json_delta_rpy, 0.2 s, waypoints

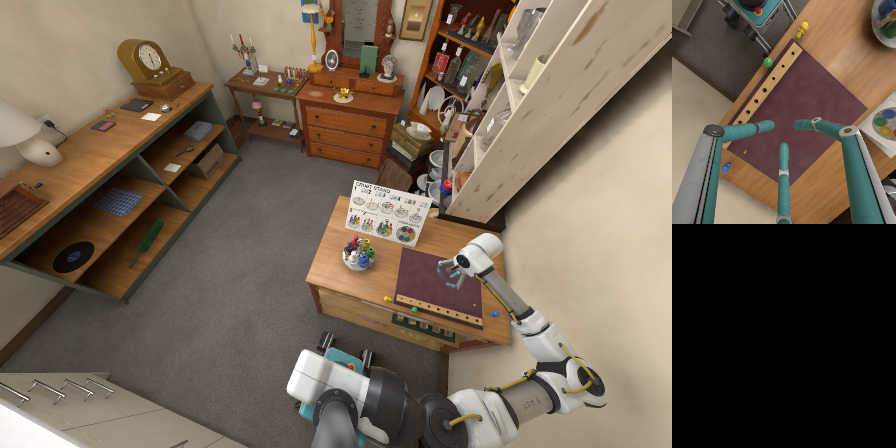R 536 -305 1011, 0 1 -100, 97 24 0, 34, tips 0 -24 199, 20 12 199, -21 12 199. Base. Camera 46 17 1957, 51 21 -84, 37 -93 -1

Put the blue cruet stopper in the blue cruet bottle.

{"arm": {"position": {"x": -0.3, "y": -82.7, "z": -6.5}, "rotation": {"roll": -0.4, "pitch": -0.1, "yaw": 0.5}, "thumb": {"thumb_x": 0.0, "thumb_y": -0.1, "thumb_z": -0.3}, "index": {"index_x": 0.4, "index_y": 0.2, "index_z": -0.4}, "middle": {"middle_x": -0.1, "middle_y": 0.0, "middle_z": -0.1}}, "base": {"forward": 0.1, "left": -0.1, "turn_left": 0.0}}
